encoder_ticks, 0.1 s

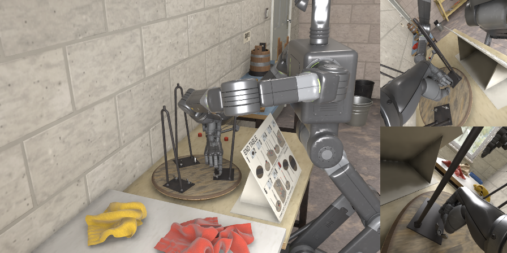R joints 29 40 -58 94 98 -50 -67, 344 -62 47, -7 31 -95, 4 95 31, 0, tips 21 44 80, 18 46 124, 6 44 74, -10 40 66, -22 38 60. L joints 96 34 -110 99 134 -56 -70, 361 45 234, -11 -2 -99, 44 90 -7, 7, tips 15 -31 124, 16 -63 125, 6 -43 74, -10 -40 66, -21 -40 60. Torso joints 333. Base. Camera 380 1360 818, 5 -93 -37, -100 -4 -4
2377,2498,1393,3114,3160,1481,1287,0,21,44,80,18,46,124,6,44,74,-10,40,66,-22,38,60,3137,2431,798,3175,3568,1416,1257,7,15,-31,124,16,-63,125,6,-43,74,-10,-40,66,-21,-40,60,333,0,0,2048

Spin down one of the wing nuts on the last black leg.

2382,2473,1378,3117,3130,1493,1319,0,21,45,80,17,47,125,6,43,75,-10,40,67,-22,38,61,3136,2431,798,3173,3568,1415,1256,7,15,-30,124,15,-63,125,6,-43,74,-10,-40,66,-21,-40,60,333,0,0,2048
